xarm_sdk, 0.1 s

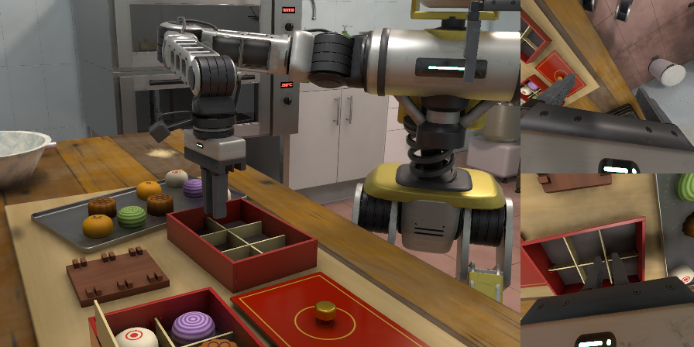R 369 -347 79, 0 0 -100, -61 -79 0, 18. L 398 68 312, 0 0 -100, 0 100 0, 110. Base. Camera 1115 -53 386, -92 -27 -30, -28 96 1
right.set_servo_cartesian([368.6, -346.7, 79.3, -179.8, -0.2, -37.9])
right.set_gripper_position(138)
left.set_servo_cartesian([398.2, 68.5, 312.1, -180.0, 0.0, -180.0])
left.set_gripper_position(850)
base.move(0.0, 0.0, 0.0)

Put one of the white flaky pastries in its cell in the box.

right.set_servo_cartesian([333.7, -359.1, 101.3, -179.8, -0.2, -29.4])
right.set_gripper_position(447)
left.set_servo_cartesian([398.0, 68.5, 312.2, -180.0, 0.0, -180.0])
base.move(-0.1, 0.0, 0.0)
